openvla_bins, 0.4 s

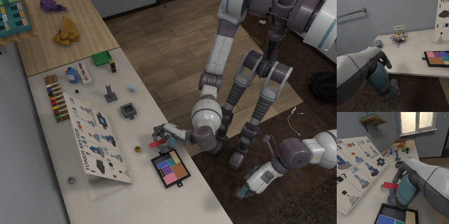R -55 149 1243, -66 60 45, -44 -80 41, 10, tips 25 36 134, 26 77 136, 9 55 81. L 300 297 1076, -29 41 86, 59 -64 50, 26, tips 24 -26 133, 25 -90 135, 9 -54 93. Base. Camera 1166, 1 -59 -81

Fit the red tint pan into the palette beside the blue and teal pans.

141 165 130 129 125 128 0 128 129 128 128 128 128 128 129 127 128 128 128 128 128 128 57 128 128 128 128 128 128 128 128 128 128 128 128
